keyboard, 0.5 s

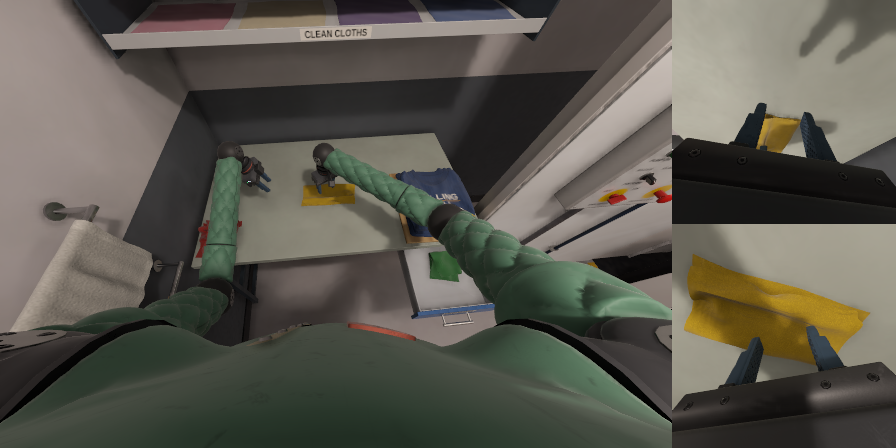R -46 800 686, -1 100 7, -84 3 -55, 57. L -302 754 665, 39 92 10, -6 -8 99, 45. Base. Head 0 58. Camera 1665, 0 85 52, 100 0 0

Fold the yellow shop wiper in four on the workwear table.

R> a60 f16 w4 k1 e19 z4 L> a4 w1
